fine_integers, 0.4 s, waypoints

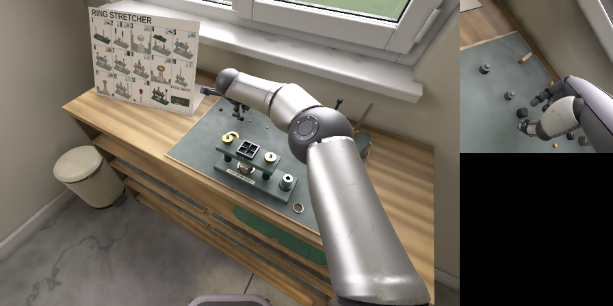R 686 -40 844, -1 -1 -100, 87 -50 0, 16, tips 12 19 105, 13 59 106, 5 37 63, -9 34 55. Base. Head 0 52. Camera 127 -1 1333, 62 0 -79, 0 -100 0
68591,-3950,84385,27152,15724,-146,1594,1218,1924,10484,1262,5871,10557,517,3685,6268,-851,3361,5547,0,0,0,-12,9022

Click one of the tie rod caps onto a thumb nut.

68921,-4276,83196,27176,15704,-134,1563,1237,1988,10430,1241,5900,10558,512,3632,6246,-851,3363,5605,7,2,0,-16,9021
